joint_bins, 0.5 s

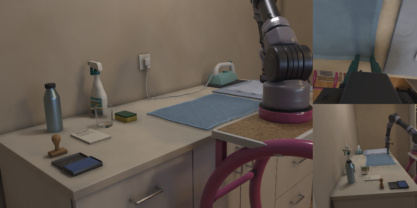R joints 40 46 -20 106 16 39 -88, 539 -558 20, 0 0 -100, 2 -100 0, 28. Camera -317 1015 456, 71 -66 -25, -68 -73 -4

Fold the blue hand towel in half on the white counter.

129 131 130 127 130 125 128 90
